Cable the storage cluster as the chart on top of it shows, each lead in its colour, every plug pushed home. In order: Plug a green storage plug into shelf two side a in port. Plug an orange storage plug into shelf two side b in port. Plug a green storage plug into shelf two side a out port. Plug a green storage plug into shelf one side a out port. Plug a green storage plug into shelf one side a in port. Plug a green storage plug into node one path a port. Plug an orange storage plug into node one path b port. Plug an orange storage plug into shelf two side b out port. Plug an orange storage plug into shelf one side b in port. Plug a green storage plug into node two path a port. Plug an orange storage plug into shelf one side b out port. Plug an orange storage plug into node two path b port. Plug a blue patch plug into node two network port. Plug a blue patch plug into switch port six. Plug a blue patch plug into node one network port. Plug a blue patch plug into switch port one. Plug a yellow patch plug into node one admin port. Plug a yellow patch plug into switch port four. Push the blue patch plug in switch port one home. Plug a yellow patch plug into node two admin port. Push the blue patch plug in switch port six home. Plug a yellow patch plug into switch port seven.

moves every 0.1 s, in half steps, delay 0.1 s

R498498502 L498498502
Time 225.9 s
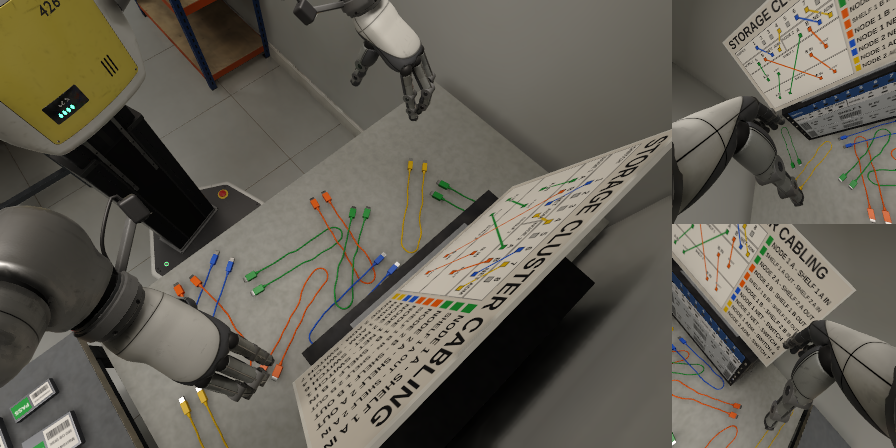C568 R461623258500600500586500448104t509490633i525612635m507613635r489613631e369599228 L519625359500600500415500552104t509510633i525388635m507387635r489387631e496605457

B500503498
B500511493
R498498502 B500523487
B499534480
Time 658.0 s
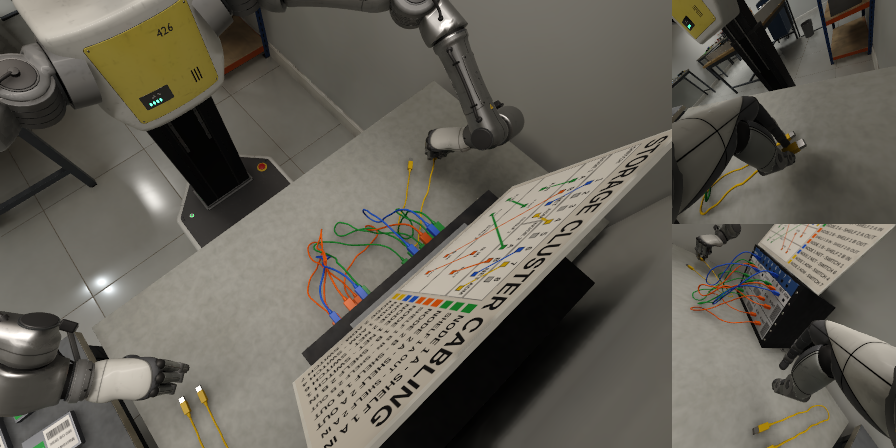C568 R417692250525597504597475495008t516534634i517568635m507547580r489543571e309616285 L571723396501600506596500473001t516462634i518438635m507451568r489453560e538630432

L519502544494518502500t503473489
L510504526498510502500t503473489
L504516512500506500500t503473489
L502530506t503473489
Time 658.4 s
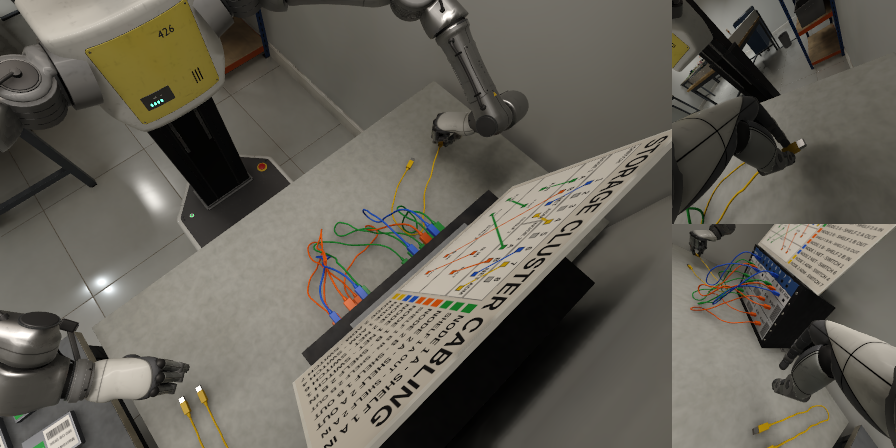C568 R417692250525597504597475495008t516534634i517568635m507547580r489543571e308617285 L576724406500600500591500459001t516462634i518438635m507451568r489453560e539632437

L500538504t503473489
L498538502t503473489
L498536500t503473489
L498530502t503473489
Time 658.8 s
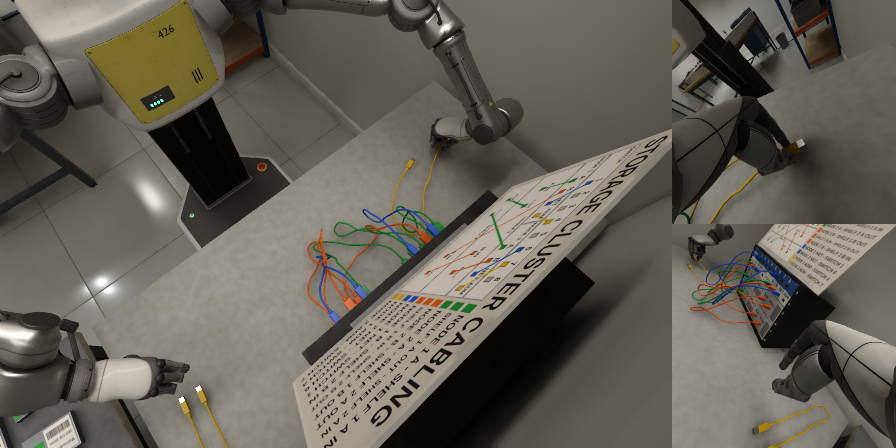C568 R417692250525597504597475495008t516534634i517568635m507547580r489543571e309617285 L576732407500600500591500458001t516462634i518438635m507451568r489453560e538637435

L496518502t503473489
L498504502t503473489
Lt503473489
Lt503473489
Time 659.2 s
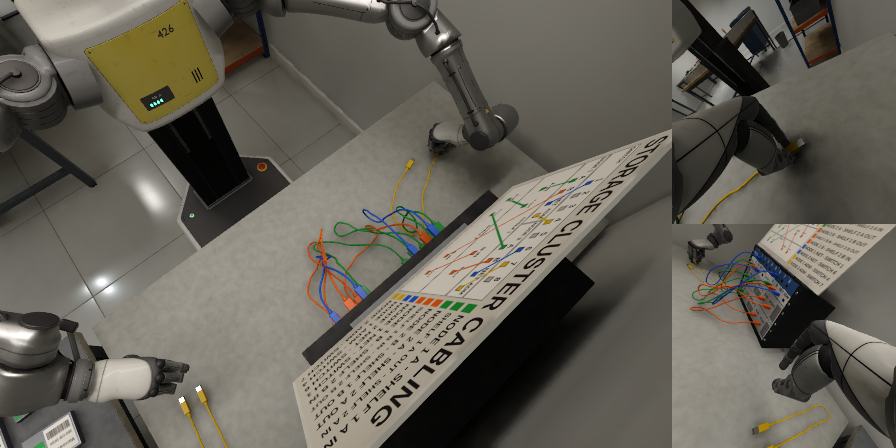C568 R417692250525597504597475495008t516534634i517568635m507547580r489543571e309617285 L576736407500600500591500458001t516462634i518438635m507451568r489453560e538640434

Lt502479492i503520492
Lt501493498i501507498
Lt500501500i500499500
hold
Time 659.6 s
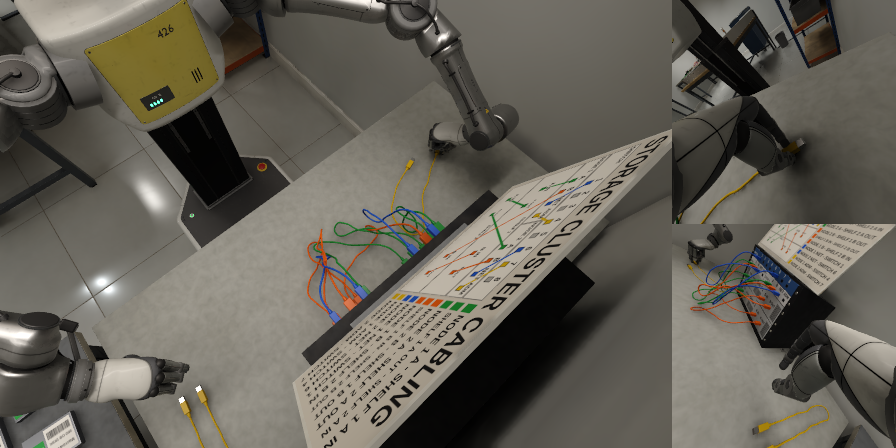C568 R417692250525597504597475495008t516534634i517568635m507547580r489543571e309617285 L576736407500600501591500458002t516463634i517438635m507451568r489453560e538640434

Li500499500
Lt500500499i500499500
Lt500502500i500496500
Lt499506500i499491500m500501503r500502503
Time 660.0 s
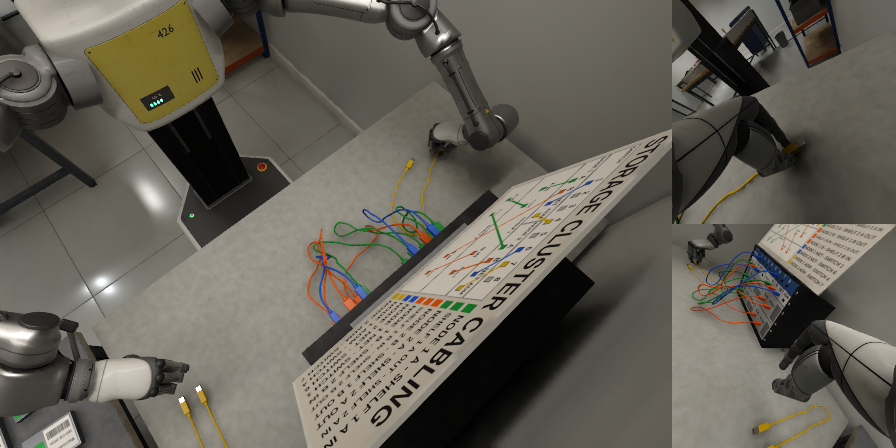C568 R417692250525597504597475495008t516534634i517568635m507547580r489543571e309617285 L576736407500600500591500458005t516465634i517437635m507451568r489453560e538640434

Lt499508500i499488500m500501504r500503507
Lt498509500i498488500m500501508r500503507
Lt499508500i499491500m500501504r500502507
Li499494500r500501505
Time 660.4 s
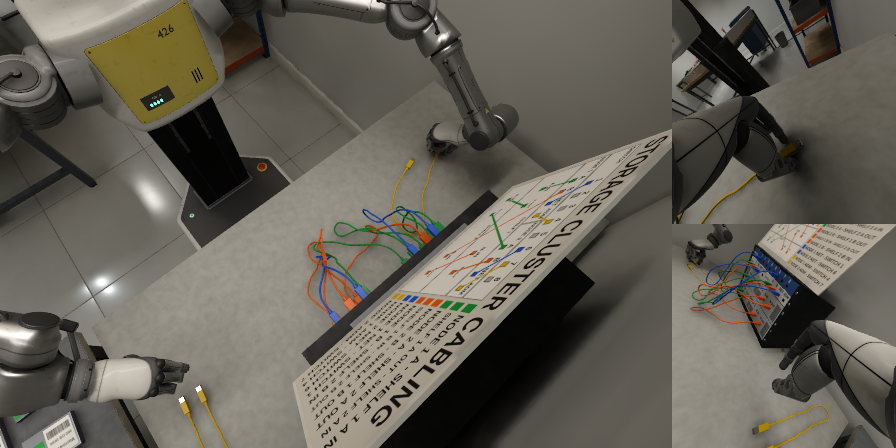C568 R417692250525597504597475495008t516534634i517568635m507547580r489543571e309617285 L576736407500600500591500458017t515472634i516425635m507453575r489456568e538640434

Lt500500501i500501501m500500506r500500504
Lt501490499i501507499m500500504r500500501
Lt502480495i502517496m500500501r500499497
Lt503471491i504526492m500500496r500500497
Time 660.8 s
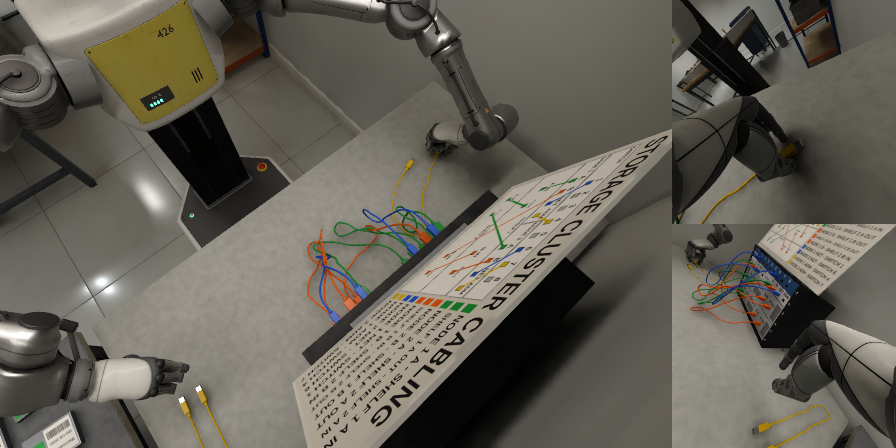C568 R417692250525597504597475495008t516534634i517568635m507547580r489543571e309617285 L576736407500600500591500458013t515469634i517428635m507453579r489457571e538640434

L498496502t502478492i503520493r500500497
L498478502t500486496i502513496m500500497r500500497e500486494
L498460502t499495499i500505499m500500497
L498440500t499499500i500501500m500500497r500500497
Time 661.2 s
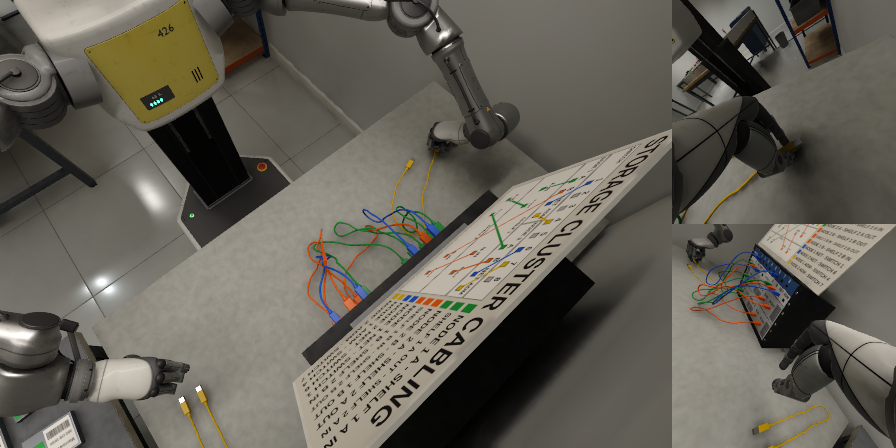C568 R417692250525597504597475495008t516534634i517568635m507547580r489543571e309616285 L577733407500600500591500458000t517460632i518435633m507453574r489456566e538639434

L496426500t499501500i499499500m500500497r500499497
L498404502t499503501i500498501m500500497e500440520
L498394502t499501501i499499501m500499498e498436518
L498394502i499499501m500499501r500499500e496444518
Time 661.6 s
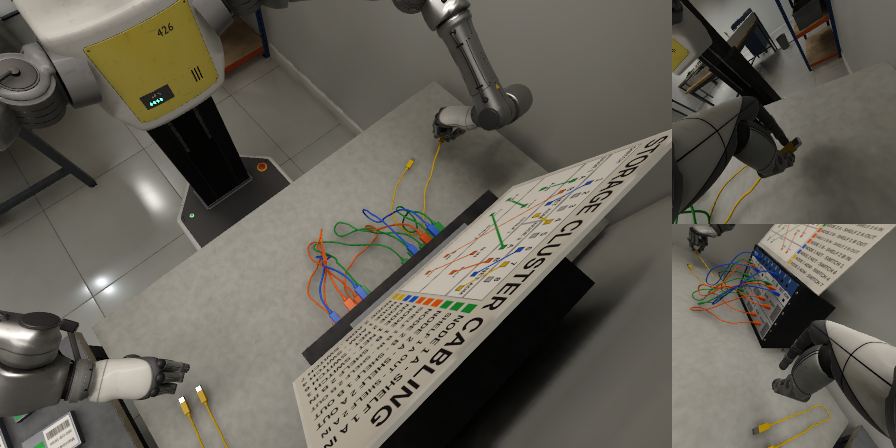C568 R417692250525597504597475495008t516534634i517568635m507547580r489543571e309616285 L576716407501600500591499458004t516463633i517433634m507453570r489455563e539627439

L498406502t499507501i499496501m499500509r500502507e496456512
L500430502t499508501
L500456500i500497500r500501507
L498478500i500499500
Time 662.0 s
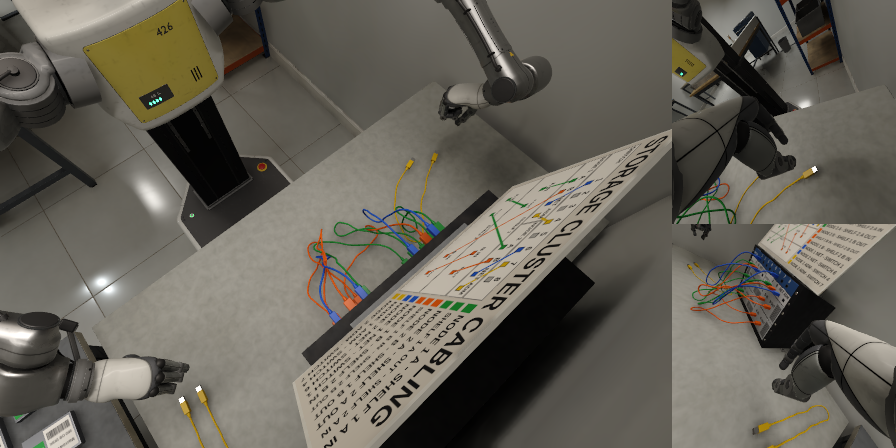C568 R417692250525597504597475495008t516534634i517568635m507547580r489543571e309616285 L576698407500600500591500458012t515469634i516429635m506453578r489457569e538616444

Lm500500502
L498498502
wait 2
L498498502
L498498504504498498500
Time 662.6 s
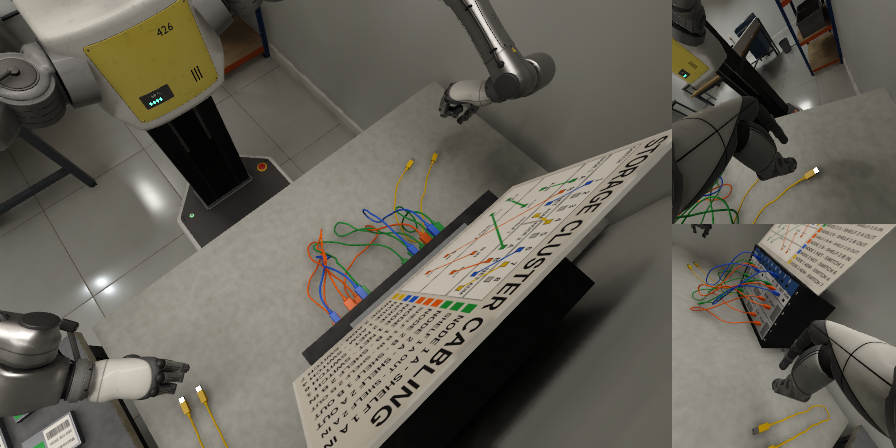C568 R417692250525597504597475495008t516534634i517568635m507547580r489543571e309616285 L576697407500600500591500458014t515471634i517428635m507453580r489456571e538615445

L498498508510494494500
L496498510514492492500
L496498514518490488500
L498496516524486484500
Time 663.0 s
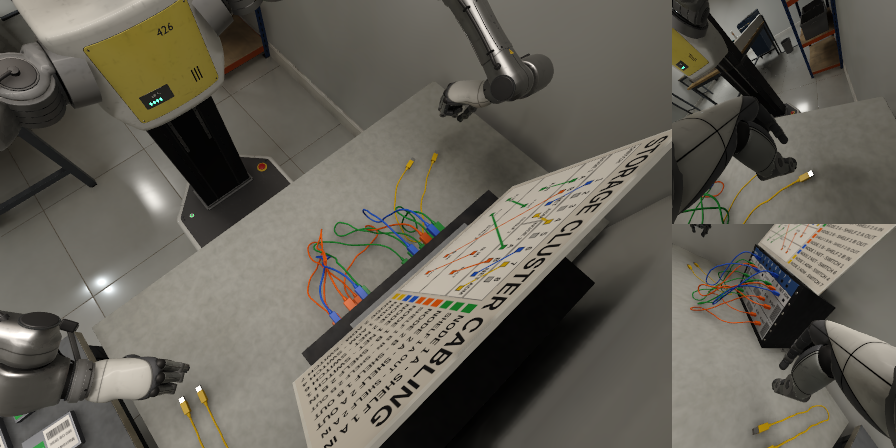C568 R417692250525597504597475495008t516534634i517568635m507547580r489543571e309616285 L576697409506599511593498463014t515471634i517428635m507453580r489456571e538614445

L498494516528484482500e500504490
L498494518530482478500e500506496
L496492520532478472500e502502496
L496488520534476468500e500498494
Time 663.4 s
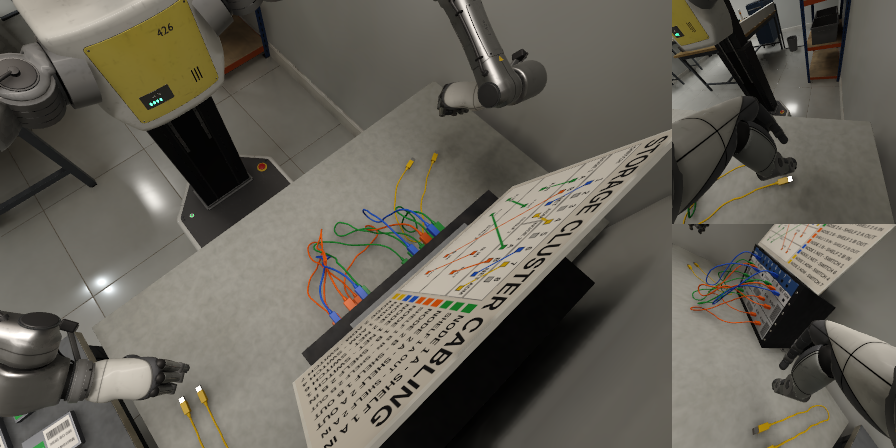C568 R417692250525597504597475495008t516534634i517568635m507547580r489543571e309616285 L577695413519592534596489475014t515471634i517428635m507453580r489456571e538613445

L496486518535476463500e500500490
L496486516535474457500e500500490
L494484514533472452500e500498492
L492482510531472446500e500498492
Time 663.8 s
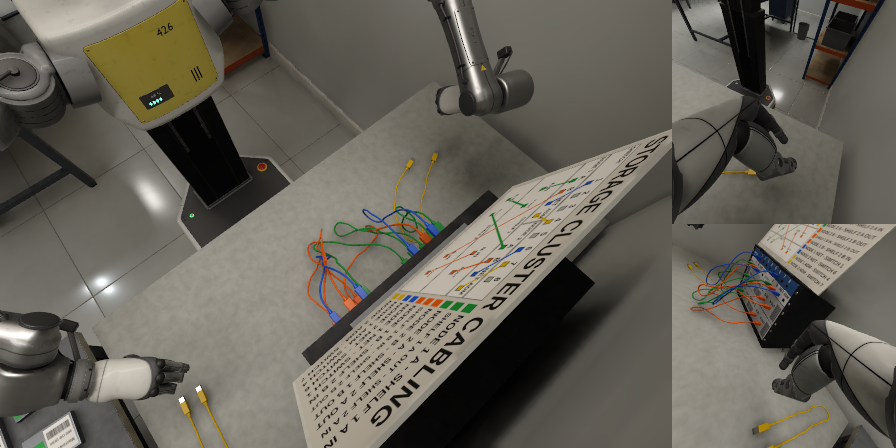C568 R417692250525597504597475495008t516534634i517568635m507547580r489543571e309616285 L577692418536571561592463488014t515471634i517428635m507453580r489456571e537612445

L490480508527470442500e500498494
L486480504523470438500e498494496
L484482500517470434500e498494498
L484482496511472430500
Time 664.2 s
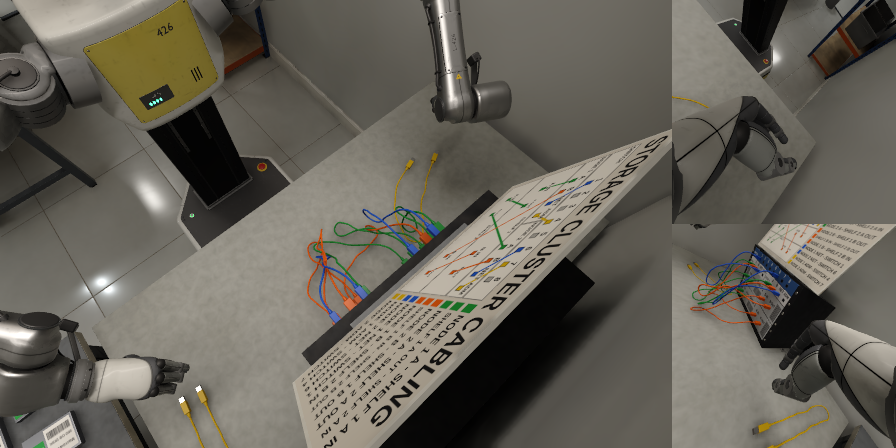C568 R417692250525597504597475495008t516534634i517568635m507547580r489543571e309616285 L575687419545542578572431495014t515471634i517428635m507453580r489456571e537611445

L480486494507472428500
L478488490499472426500
L476490486491474426500
L474494484485474428500
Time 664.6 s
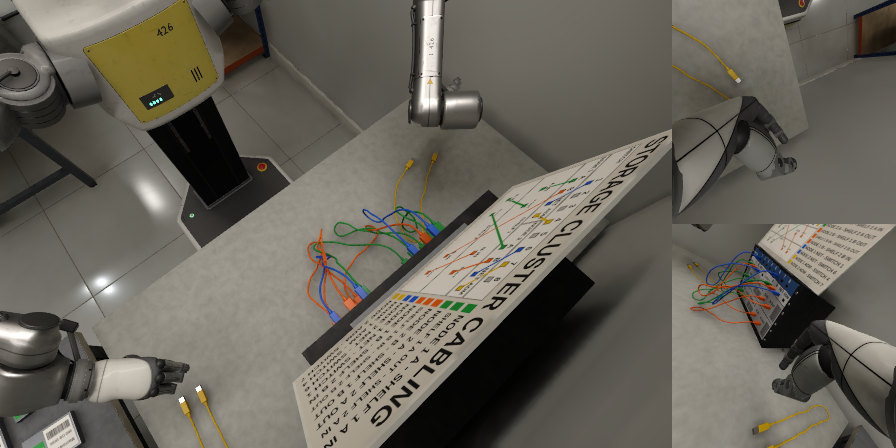C568 R417692250525597504597475495008t516534634i517568635m507547580r489543571e309616285 L571683418543515589526403504014t515471634i517428635m507453580r489456571e537609445

L472498482479476430500
L472500480473478432500
L472502478467480434500e498492496
L472502474463482441500e498490494
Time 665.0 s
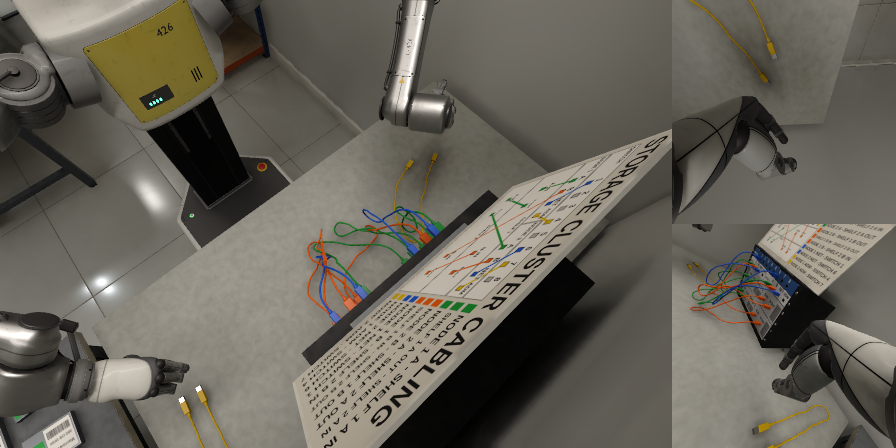C568 R417692250525597504597475495008t516534634i517568635m507547580r489543571e309616285 L565683413534511593472406521014t515471634i517428635m507453580r489456571e537609446

L470502472459484445500e498492492
L470504472455484451500e500498498
L472504472453484455500e500498498
L472504472453486461500e500498498
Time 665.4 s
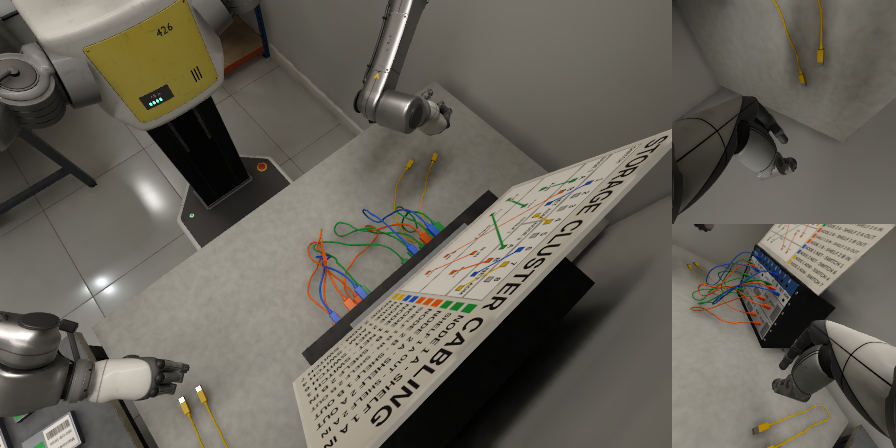C568 R417692250525597504597475495008t516534634i517568635m507547580r489543571e309616285 L559684407530528591436435541014t515471634i517428635m507453580r489456571e536607446

L472502472454488467500e498496496
L474500472456490471500e498492494
L474498474458492475500e500498498
L474498476462492481500e500498496
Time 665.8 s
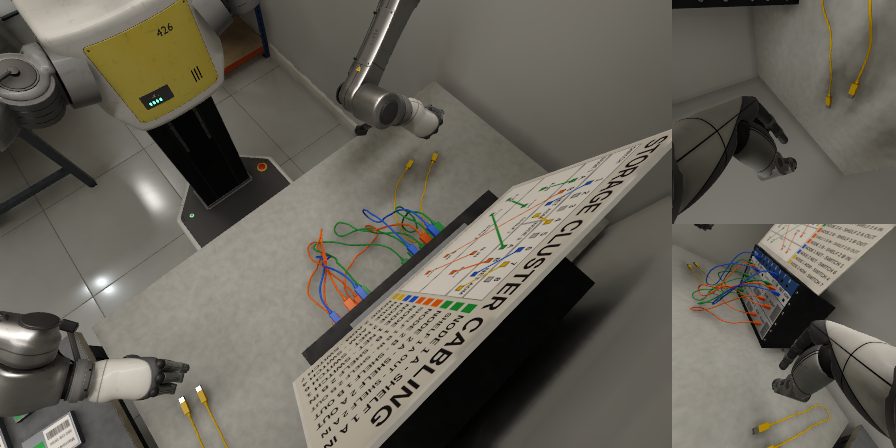C568 R417692250525597504597475495008t516534634i517568635m507547580r489543571e309616285 L552685399533552579419473552014t515471634i517428635m507453580r489456571e536605446

L478498480464492485500e500500498
L480498482468494488500e500500500
L482498486474496490500e500498496
L486496490480496492500e500498496
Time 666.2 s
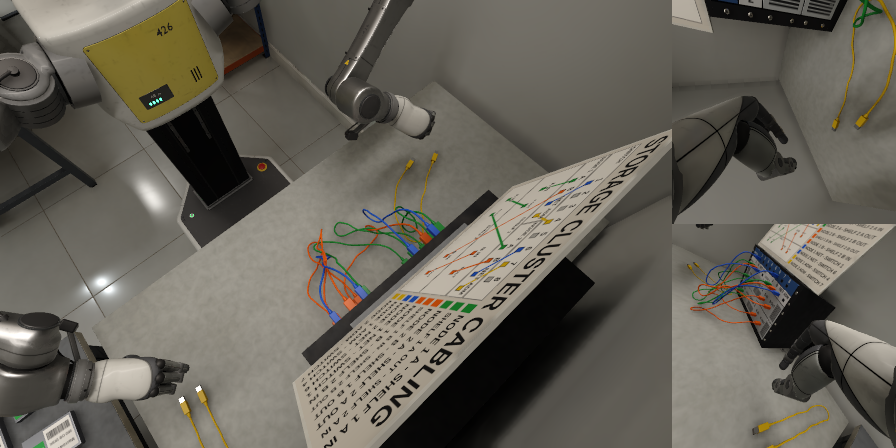C568 R417692250525597504597475495008t516534634i517568635m507547580r489543571e309616285 L548686394535565567415492552014t515471634i517428635m507453580r489456571e536605447

L490496492484496496500e500500498
L494498496490498498500e500502498
hold
L498500502
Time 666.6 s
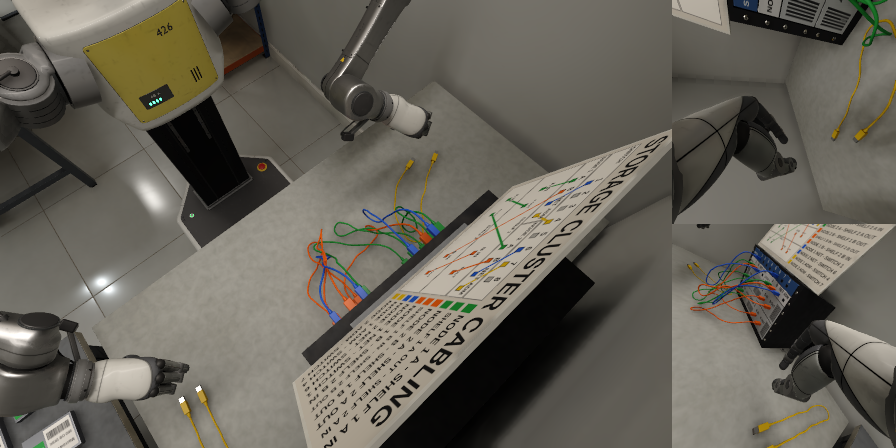C568 R417692250525597504597475495008t516534634i517568635m507547580r489543571e309616285 L547686392536571561414500551014t515471634i517428635m507453580r489456571e536604447

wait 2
L500500502
L500514500
L502532498
L506554496
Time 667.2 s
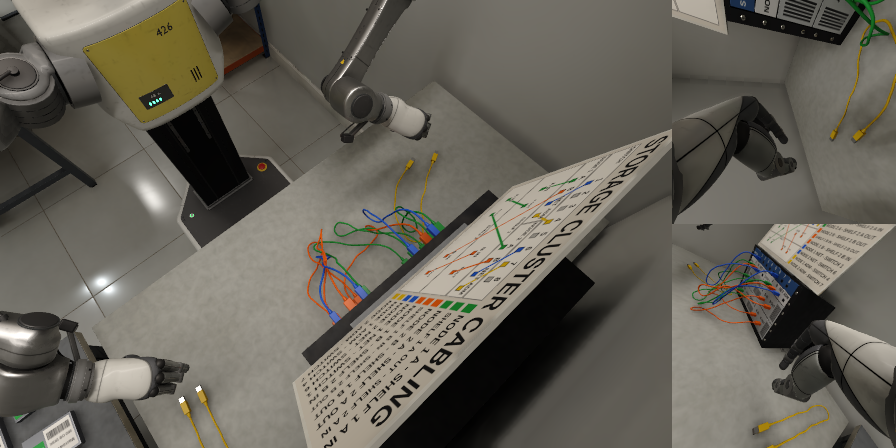C568 R417692250525597504597475495008t516534634i517568635m507547580r489543571e309616285 L547688392536571561414500551014t515471634i517428635m507453580r489456571e536605446

L508574494e510540468
L508590492e507552456
L508598492498500500500e507560458
L508592492e505558464
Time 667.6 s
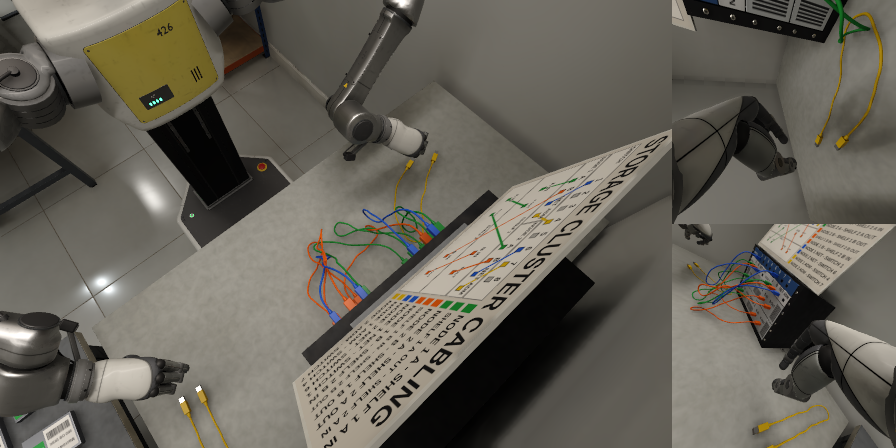C568 R417692250525597504597475495008t516534634i517568635m507547580r489543571e309616285 L549708390536570562414500550014t515471634i517428635m507453580r489456571e538617437

L508578494e502552468
L504556496e500540476
L502536500
L502516500
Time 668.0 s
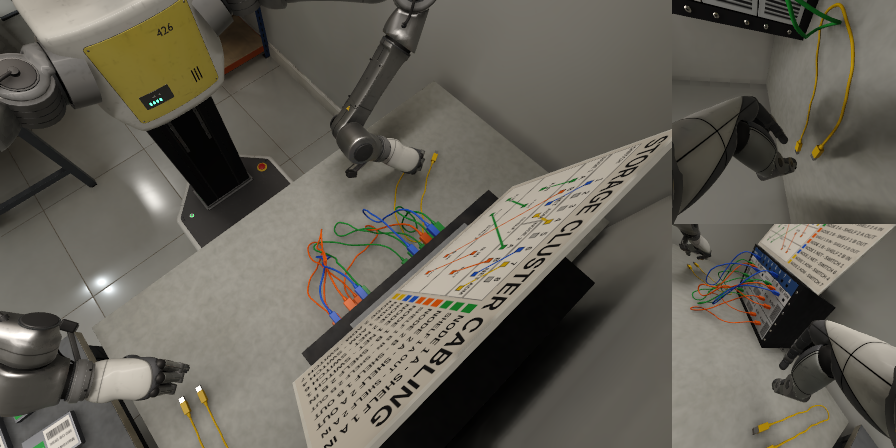C568 R417692250525597504597475495008t516534634i517568635m507547580r489543571e309616285 L550721388536571561414500550014t515471634i517428635m507453580r489456571e538625432

L500504502
hold
hold
L504516510500502500500
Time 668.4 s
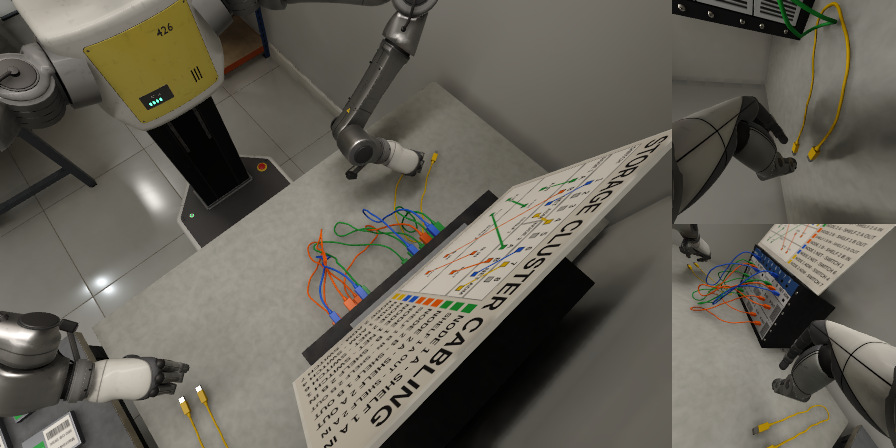C568 R417692250525597504597475495008t516534634i517568635m507547580r489543571e309616285 L550722388536571561414500551014t515471634i517428635m507453580r489456571e538627432

L506534518500506500500
L510550524500508498500
L510556526500508498500e500532506
L506550518e498528494
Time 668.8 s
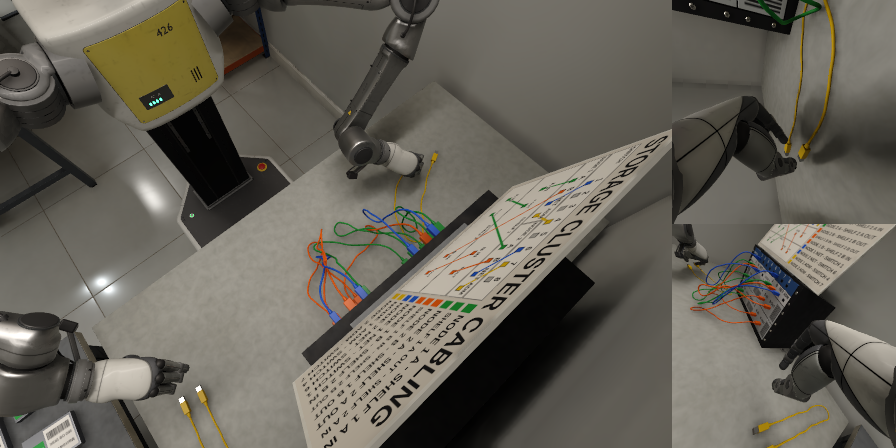C568 R417692250525597504597475495008t516534634i517568635m507547580r489543571e309616285 L552730392539570560416500554014t515471634i517428635m507453580r489456571e538631433

Re506504496 L502534506498502500500
L500518502
hold
hold
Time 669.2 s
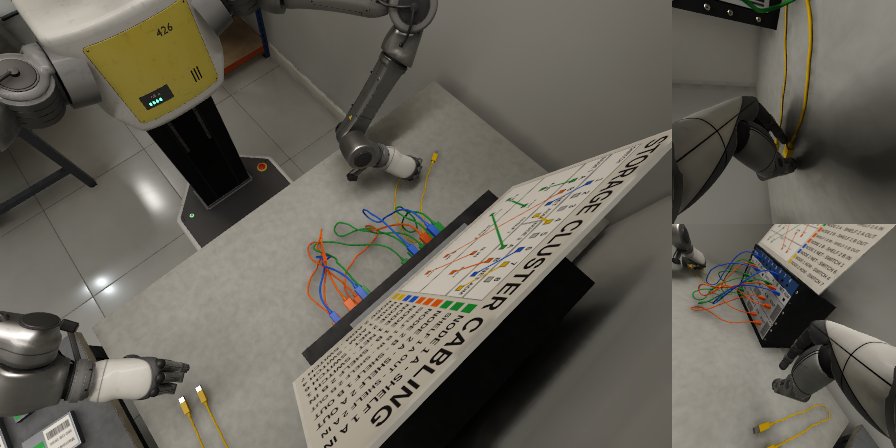C568 R417692250525597504597475495008t516534634i517568635m507547580r489543571e309616285 L552737393540570559417501556014t515471634i516428635m507453580r489456571e538636433

hold
Lt501497500i500502500
Lt501494500i500505500
hold
Lt501493500i500506500
Lt502492499i501506500
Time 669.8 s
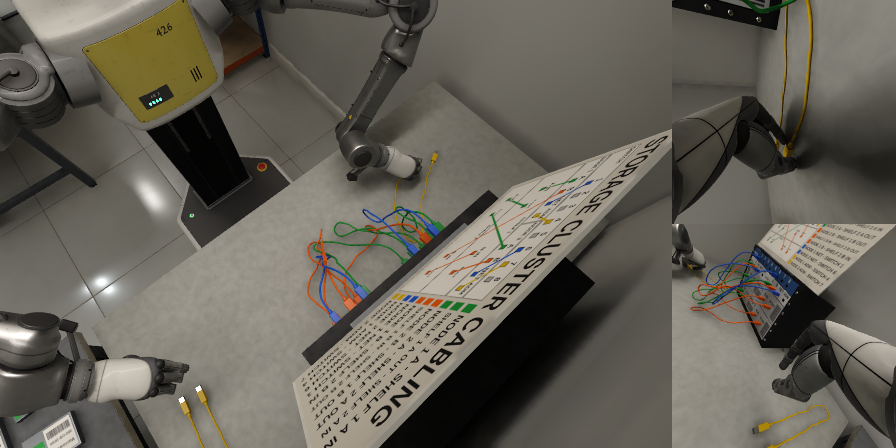C568 R417692250525597504597475495008t516534634i517568635m507547580r489543571e309616285 L552736393540571559417501556012t515470635i516430636m507453580r489456571e538636433

Li501506500
Lt502491499i501507500
Li501508499
Li501509499
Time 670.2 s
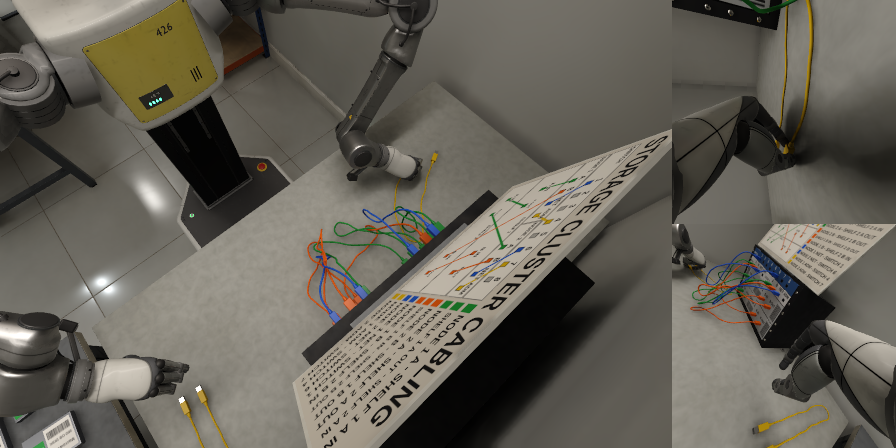C568 R417692250525597504597475495008t516534634i517568635m507547580r489543571e309616285 L553736393540571559417501556004t516464635i517434636m507453580r489456571e538636433

Lt501494498i502509497
Lt502484494i503518493m500500497r500500498
Lt503474489i505527488r500500497
L498500504t503471488i505529487m500500496r500500497
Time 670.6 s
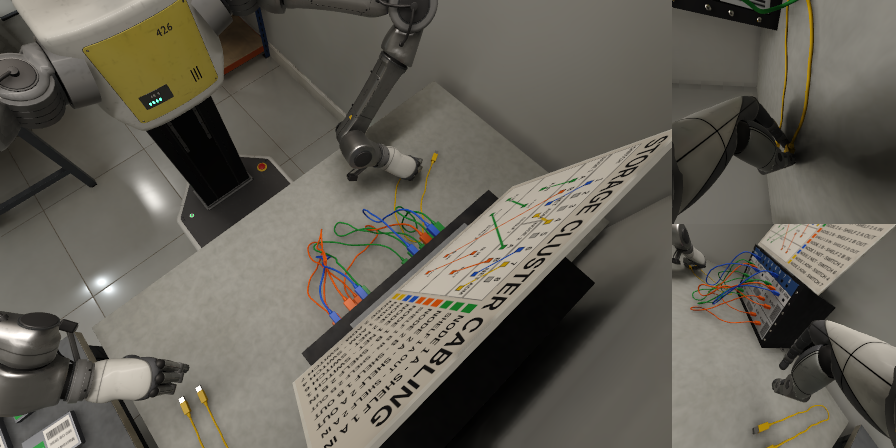C568 R417692250525597504597475495008t516534634i517568635m507547580r489543571e309616285 L553736393540571559417501556001t516463634i517438636m507453579r489456570e538636433

L498488504t503473489m500500497r500500497
L498476504t503474489m500500497r500500497
Re504500498 L500470502t502477491i503525489m500500497r500500497e500476502
L500472500t501484495i501517493m500500497r500500497
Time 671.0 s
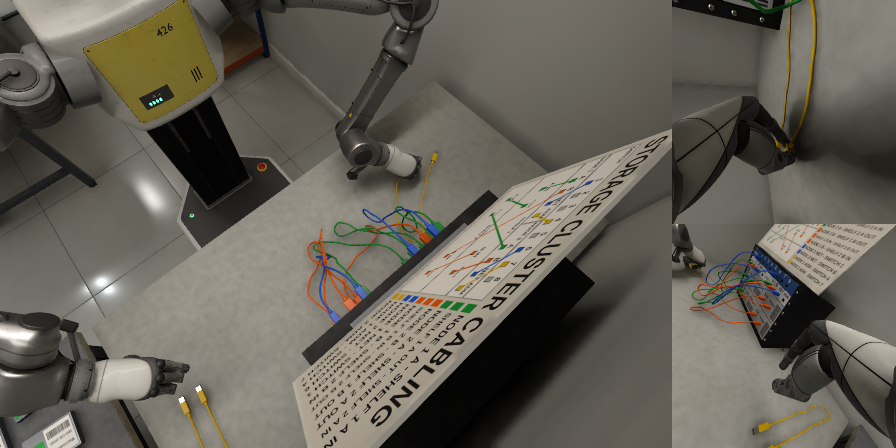C568 R417692250525597504597475495008t516534634i517568635m507547580r489543571e309616285 L552734393540571559417501556000t517462634i519438636m507453575r489456567e538634434

L498482500t501488496i500514495m500500497r500499497
Lt502488496i501514495m500500497r500499497
Lt502487496m500500497r500499497
Lt502486496m500500497
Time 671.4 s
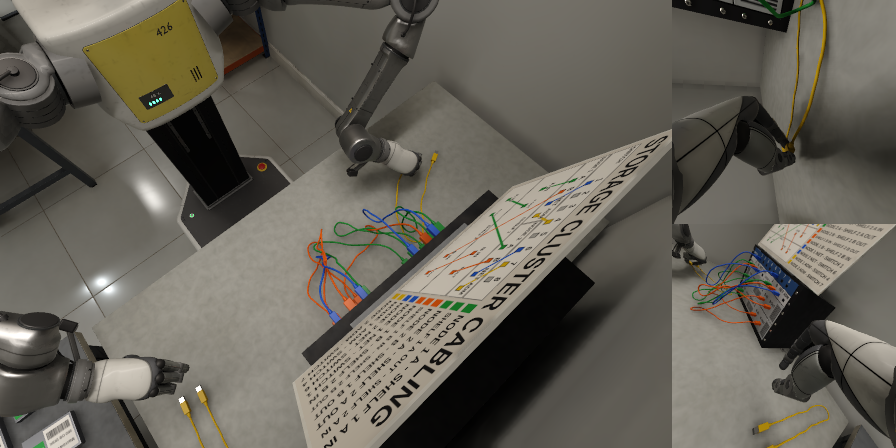C568 R417692250525597504597475495008t516534634i517568635m507547580r489543571e309616285 L552731393540571559417500556001t516463634i517438636m507453572r489455563e539631435

L500496502t502484495i502516494m500499497r500499498
L500480502t502483494i502517493
L498462498500504500500t502483494i503517493r499498499
L488450480500516500500t502482494
